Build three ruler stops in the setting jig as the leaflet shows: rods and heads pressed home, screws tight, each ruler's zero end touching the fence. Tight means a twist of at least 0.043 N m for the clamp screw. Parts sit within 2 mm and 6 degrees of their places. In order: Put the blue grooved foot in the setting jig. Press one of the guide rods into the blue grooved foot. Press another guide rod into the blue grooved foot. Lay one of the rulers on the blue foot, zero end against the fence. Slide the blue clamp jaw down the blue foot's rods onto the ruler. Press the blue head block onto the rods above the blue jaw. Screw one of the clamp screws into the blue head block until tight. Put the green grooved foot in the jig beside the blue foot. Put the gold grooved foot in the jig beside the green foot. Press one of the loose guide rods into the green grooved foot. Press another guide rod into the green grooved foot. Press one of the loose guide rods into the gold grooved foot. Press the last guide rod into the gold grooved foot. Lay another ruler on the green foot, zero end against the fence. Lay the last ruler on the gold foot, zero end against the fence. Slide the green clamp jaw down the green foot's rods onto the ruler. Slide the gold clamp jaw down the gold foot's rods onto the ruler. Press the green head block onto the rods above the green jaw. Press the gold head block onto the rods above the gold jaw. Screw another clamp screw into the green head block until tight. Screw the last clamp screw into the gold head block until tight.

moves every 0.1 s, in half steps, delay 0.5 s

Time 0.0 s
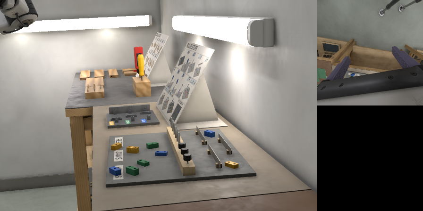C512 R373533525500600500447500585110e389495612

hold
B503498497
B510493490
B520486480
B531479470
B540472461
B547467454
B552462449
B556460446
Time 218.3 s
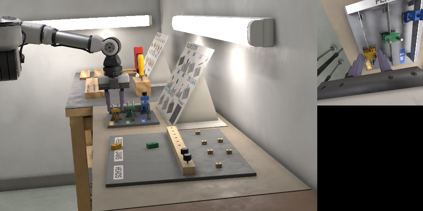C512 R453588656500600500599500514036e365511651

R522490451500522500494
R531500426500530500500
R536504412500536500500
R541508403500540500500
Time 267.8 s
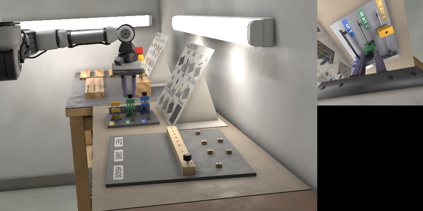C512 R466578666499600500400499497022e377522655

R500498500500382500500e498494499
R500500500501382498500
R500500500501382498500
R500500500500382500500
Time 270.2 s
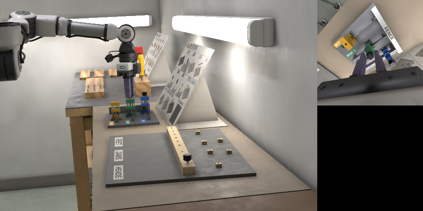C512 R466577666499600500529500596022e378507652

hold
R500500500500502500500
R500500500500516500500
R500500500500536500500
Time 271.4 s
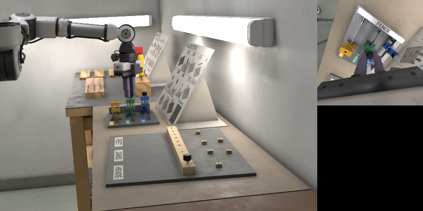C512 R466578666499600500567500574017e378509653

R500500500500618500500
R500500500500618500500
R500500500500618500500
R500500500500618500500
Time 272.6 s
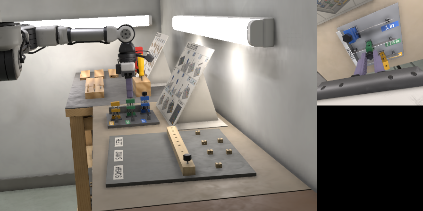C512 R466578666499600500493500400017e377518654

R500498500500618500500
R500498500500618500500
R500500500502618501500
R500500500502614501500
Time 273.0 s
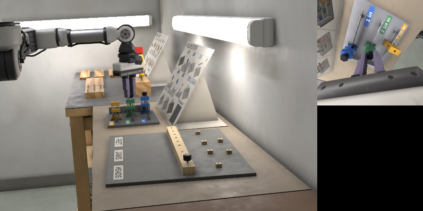C512 R466578666500600500422500437017e377521655

R500500500500590500500
R500498500499560502500
R500498500500530500500
hold
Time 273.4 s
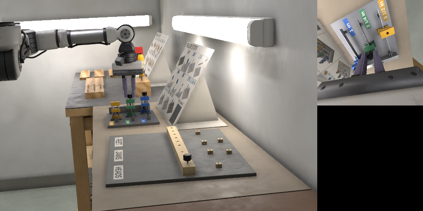C512 R466578666500600500401500514017e377522655

R500500500
hold
hold
R500500500500500500505
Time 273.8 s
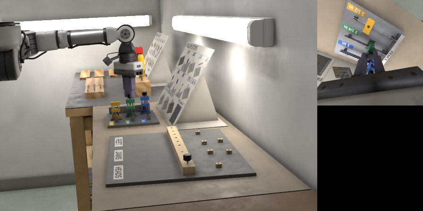C512 R466578666499600500428500570017e377523655

hold
hold
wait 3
R500500500500490500500
R500500500500474500500
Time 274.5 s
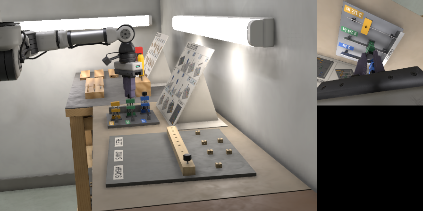C512 R466578666500600500432500573017e377523655

R500500500500448500500
R500500500500418500500e500500500
R500500500500398500500
R500500500500390500500
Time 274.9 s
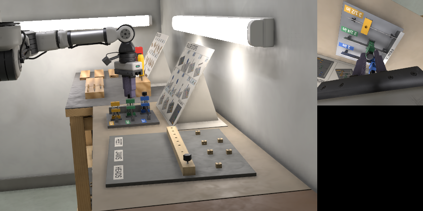C512 R466578666500600500432500573022e377523655

R500500500500388500500
R500500500500388500500
R500500500500388500500
R500500500500388500500
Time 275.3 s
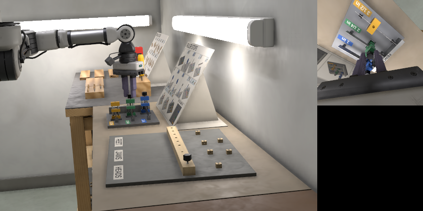C512 R466578666500600500411499546022e377522655

R500500500500388500500
R500500500501388498500e496498499
R500500500501388498500
R500500500500390500500
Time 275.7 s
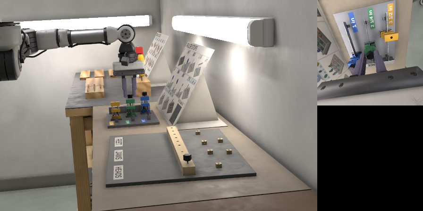C512 R466578666499600500404499471022e377521655

R500500500500390500500
R500500500500388500500
R498500499501388498500
R500500500501388498500
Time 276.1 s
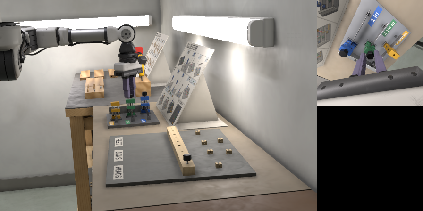C512 R466578666499600500452500412022e378519655

R500500500500388500500
R500500500498388499500
R500500500500388500500
R500500500500388500500e501490498
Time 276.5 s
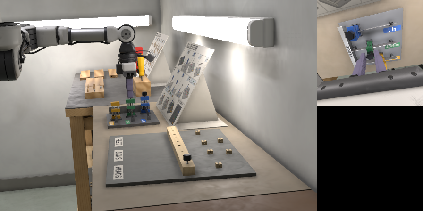C512 R466578666499600500527500404022e378518654

R500500500500402500500
R500500500500428500500
R500500500500458500500
R501500498500482500500
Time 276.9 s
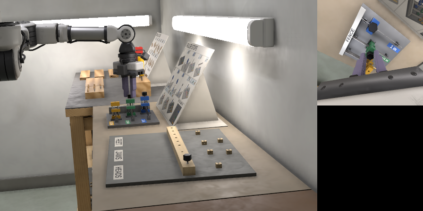C512 R466578666499600500587501451022e378515654

R500500500
hold
R500500500500500500497
R500500500500500500496
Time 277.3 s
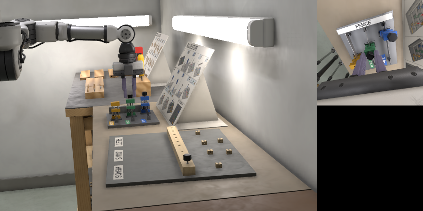C512 R466578666499600500599501515022e378513654

hold
hold
R500500500500500500497
hold
hold
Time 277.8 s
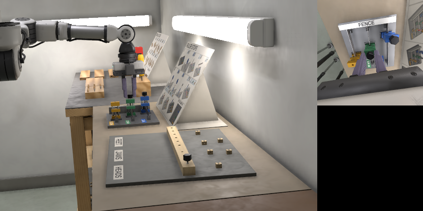C512 R466578666499600500597501523022e378512654

hold
R500500500500510500500
R500500500500526500500
R500500500500552500500
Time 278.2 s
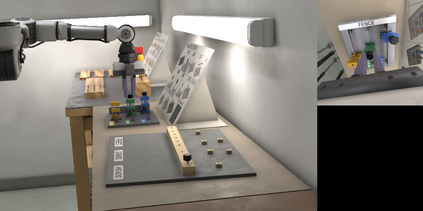C512 R466578666499600500597501523017e378512654

R500500500500582500500
R500500500500602500500
R500500500500610500500
R500500500500612500500
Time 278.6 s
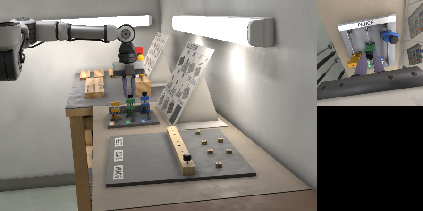C512 R466578666499600500598501519017e378512654

R500500500500612500500
R500500500500612500500
R500500500500612500500
R500500500500612500500e496518502
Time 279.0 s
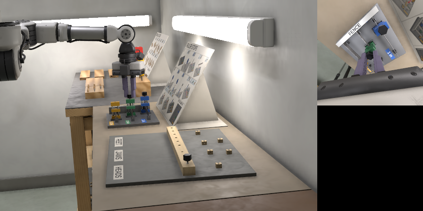C512 R466578666499600500592501462017e378514654

R500500500500612500500
R500500500500612500500
R500500500499612502500
R500500500499612502500
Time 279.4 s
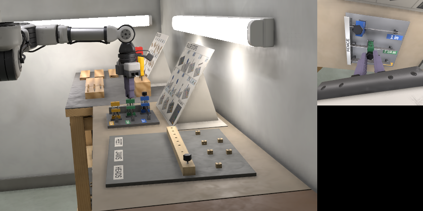C512 R466578666499600500539501408017e377516654

R500500500500612500500
R500500500500612500500
R500500500500612500500
R500500500500610500500
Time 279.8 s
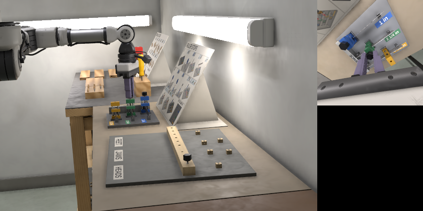C512 R466578666500600500463500407017e377519655

R500500500500610500500
R500500500500612500500
R500500500500612500500
R500500500500598500500
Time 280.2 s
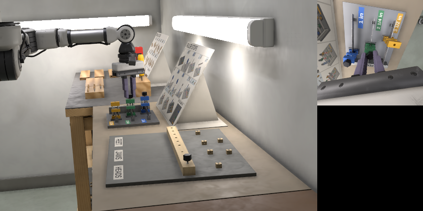C512 R466578666499600500408499460017e377521655

R500498500502572501500e502512501
R500498500502542501500
R500500500500518500500
R500500500
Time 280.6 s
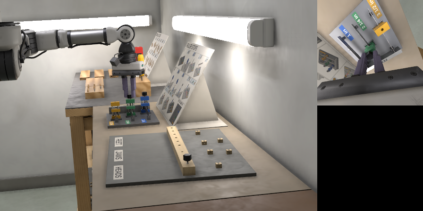C512 R466578666500600500407500536017e377522655

hold
hold
R500500500500502500507
hold
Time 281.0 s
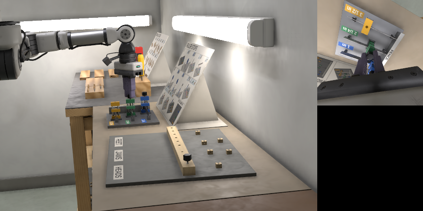C512 R466578666499600500431499572017e377524655

R500500500500500500500
hold
hold
hold
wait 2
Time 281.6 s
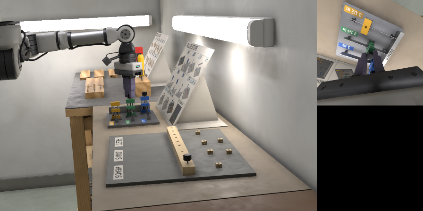C512 R466578666499600500432500573017e377524655

R500482500
R501466498
R505466486500494500500
R508482469500486500500
R518494443500472500500
R524496421500462500506
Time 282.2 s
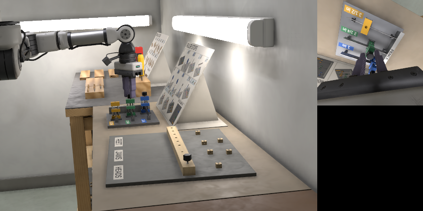C512 R466578666499600500432500573024e377524655

R529500404500456500500
R531502398500454500500
R533504397498452499500
R533504397498452499500
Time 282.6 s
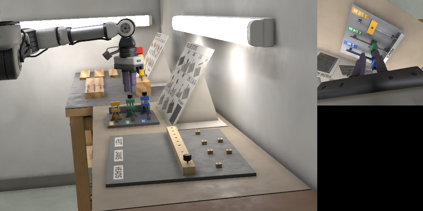C512 R467572662499600500427500568024e378521655

R533506397498452499500
R533506397500452500500
R531506398499452502500
R533506397498452499500
